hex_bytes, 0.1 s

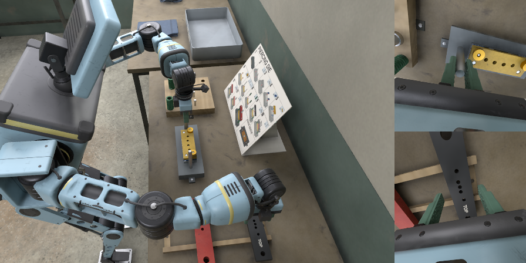R 188 868 394, 0 100 0, 99 0 11, 66. L -55 825 816, 0 100 0, 12 0 -99, 17. Base. Camera 1757, -1 75 67, 100 1 0

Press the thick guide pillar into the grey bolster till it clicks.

80080080080080080066B7FF801829800800800FFF800800800
